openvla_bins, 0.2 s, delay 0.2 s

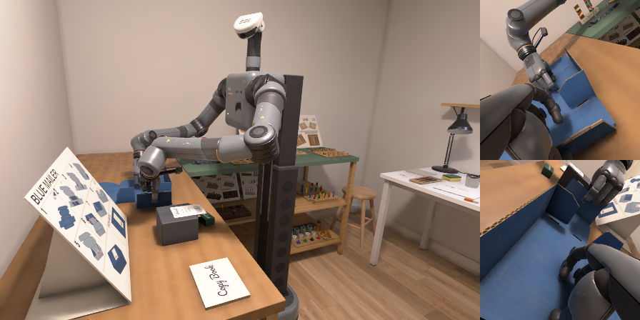R -440 128 1237, -5 96 26, 27 27 -92, 25, tips 17 18 107, 27 74 107, 6 44 74, -13 40 66. L -331 137 1014, -12 91 40, 43 41 -80, 24, tips 18 -15 108, 26 -68 109, 6 -44 75, -13 -41 67. Base. Camera 452, 4 -97 -25

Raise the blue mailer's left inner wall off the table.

128 128 128 128 128 128 74 128 128 128 128 128 128 128 128 128 128 128 128 128 129 128 129 130 127 55 128 128 128 127 130 128 128 128 128 128 128 128 128 128 128
